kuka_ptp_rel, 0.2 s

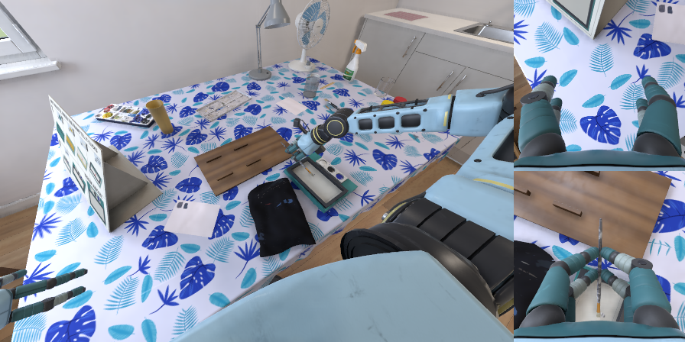R joints -20 108 -7 114 101 -27 80, 477 -359 84, 46 26 -85, 50 -87 1, 0, tips 19 -7 131, 19 9 130, -19 8 130, -19 -9 131. L joints -2 146 -43 140 46 9 149, 351 361 122, 46 -21 -86, -42 -91 0, 112, tips 19 66 131, 19 -66 131, -19 -66 131, -19 66 131. Torso joints 623. Base. Head -26 52. Camera 120 -33 566, 55 -27 -79, -44 -90 0

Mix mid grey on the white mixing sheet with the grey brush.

R: PTP_REL {A1 0.92, A2 -0.91, A3 -0.49, A4 -0.92, A5 0.92, A6 -0.94, A7 -1.84}
L: PTP_REL {A1 -0.07, A2 -0.02, A3 0.04, A4 -0.05, A5 0.00, A6 0.02, A7 0.02}
